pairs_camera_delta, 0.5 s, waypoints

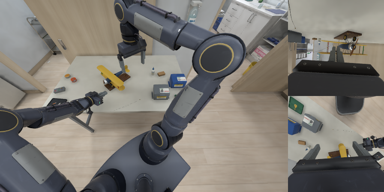R -54 -157 505, 0 59 81, -78 51 -37, 110. L -291 -22 728, 43 -41 81, -89 -37 28, 3. Camera 673, 0 -58 -81

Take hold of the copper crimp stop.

R: position x=+0 y=+0 z=+0 rotation rx=+0.1 ry=+0.0 rz=+0.0 | L: position x=-91 y=+10 z=-30 rotation rx=-12.9 ry=-7.7 rz=-0.1 grip=-3
